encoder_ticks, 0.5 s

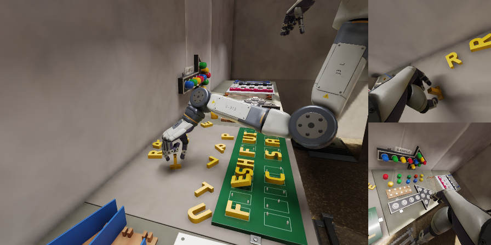R joints 99 10 -76 100 -117 102 -96, 516 59 461, 0 0 -100, 100 0 0, 96, tips 15 -12 123, 21 106 124, 4 106 125, -13 107 122, -28 104 102. L joints -11 24 38 92 -6 -78 52, 292 665 49, -9 1 -100, -8 -100 0, 22, tips 15 -21 124, 15 -72 126, 7 -43 74, -10 -40 66, -21 -39 60. Torso joints 882. Base. Camera -345 784 413, 91 -22 -34, -25 -97 -3
3171,2167,1179,3188,722,3206,950,96,15,-12,123,21,106,124,4,106,125,-13,107,122,-28,104,102,1918,2326,2481,3097,1982,1160,2638,22,15,-21,124,15,-72,126,7,-43,74,-10,-40,66,-21,-39,60,882,0,0,2048

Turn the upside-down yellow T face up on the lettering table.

3171,2167,1179,3188,723,3206,950,96,15,-12,123,21,106,124,4,106,125,-13,107,122,-28,104,102,2094,2412,2255,2860,1808,960,2579,22,15,-21,124,15,-73,126,7,-43,74,-10,-40,66,-21,-39,60,882,0,0,2048
